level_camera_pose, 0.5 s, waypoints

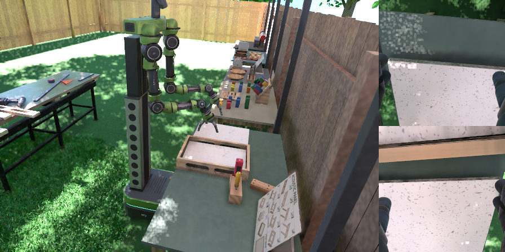R 203 946 1779, 4 100 8, -98 3 20, 126, tips 0 -75 146, 12 73 147, -12 73 147. L 278 947 2118, 0 100 -9, 97 -3 -24, 126, tips 0 75 145, 12 -74 146, -12 -73 146. Base. Camera 1867, 3 46 89, 100 -6 0
R551737695504600508402503520126t500500500i500500500m500500500 L569737780500600491597497476126t500500500i500500500m500500500 B500500500

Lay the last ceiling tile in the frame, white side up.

R547744698502600508401501514126i500499500m500499500 L565745783498600492595500470126i500501500
